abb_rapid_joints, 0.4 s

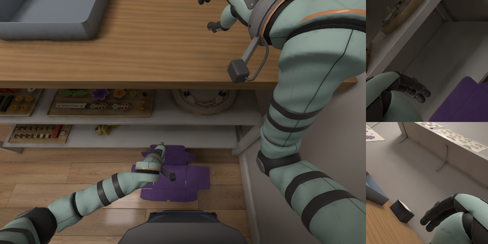R joints 65 10 -3 131 49 -102 40, 591 -46 949, 61 35 -71, 62 35 71, 31, tips 13 17 104, 18 61 105, 3 61 105. L joints 33 30 -54 101 12 -77 87, 451 89 434, -2 0 -100, -99 10 2, 57, tips 13 -5 105, 18 -74 106, 4 -75 106. Torso joints 66. Base. Head 0 40. Camera 278 1 1122, 45 0 -90, 0 -100 0
T_ROB_R: MoveAbsJ [64.8,9.9,-3.1,130.7,48.8,-102.1,40.4], vmax, fine, tool0;
T_ROB_R: g_MoveTo 31.0;
T_ROB_R: Set_thumb [13.1,17.3,104.3];
T_ROB_R: Set_index [17.6,61.0,105.1];
T_ROB_R: Set_middle [3.5,61.0,105.2];
T_ROB_L: MoveAbsJ [33.2,30.1,-54.2,101.4,12.4,-76.8,87.5], vmax, fine, tool0;
T_ROB_L: g_MoveTo 57.2;
T_ROB_L: Set_thumb [12.6,-4.8,104.8];
T_ROB_L: Set_index [17.6,-74.5,105.6];
T_ROB_L: Set_middle [3.8,-74.6,105.7];
Set_torso [65.6];
Set_base [0.0,0.0,0.0];
Set_head [0.1,40.1];

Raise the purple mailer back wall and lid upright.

T_ROB_R: MoveAbsJ [79.9,9.3,0.7,132.6,57.7,-119.8,50.5], vmax, fine, tool0;
T_ROB_R: g_MoveTo 31.5;
T_ROB_R: Set_thumb [13.0,17.4,104.2];
T_ROB_R: Set_index [17.8,61.6,105.2];
T_ROB_L: MoveAbsJ [28.7,26.8,-45.0,108.8,10.3,-80.8,79.0], vmax, fine, tool0;
T_ROB_L: g_MoveTo 56.8;
T_ROB_L: Set_index [17.6,-73.7,105.3];
T_ROB_L: Set_middle [3.8,-74.8,105.7];
Set_torso [25.7];
Set_base [-0.1,0.1,0.0];
